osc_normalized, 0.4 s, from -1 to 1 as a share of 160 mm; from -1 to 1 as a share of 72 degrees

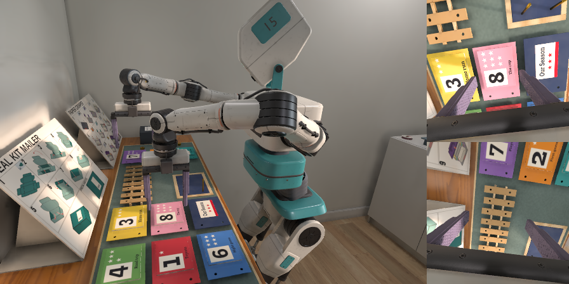R 595 -85 146, 0 0 -100, -100 -3 0, 128. L 487 229 66, 0 0 -100, -100 -3 0, 96. Base. Camera 503 885 505, -21 -91 -35, -98 21 3

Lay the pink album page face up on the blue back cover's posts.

[0.000, 0.000, 0.000, 0.000, 0.000, 0.000, -1.00, -0.003, 0.002, -0.171, 0.000, 0.000, 0.000, -0.50, 0.000, 0.000, 0.000]
